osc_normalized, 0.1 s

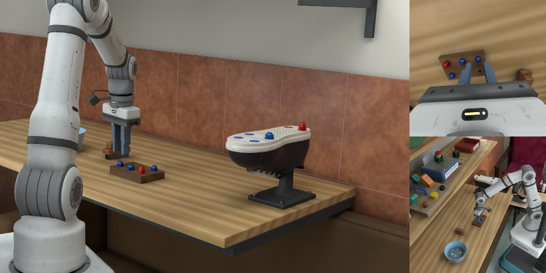R 371 343 72, 2 3 -100, -21 98 2, 29. Base. Camera -330 -1206 478, 52 83 -21, 85 -52 4

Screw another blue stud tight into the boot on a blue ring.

[0.001, 0.002, -0.018, 0.000, 0.001, 0.074, 0.48, 0.000, 0.000, 0.000]
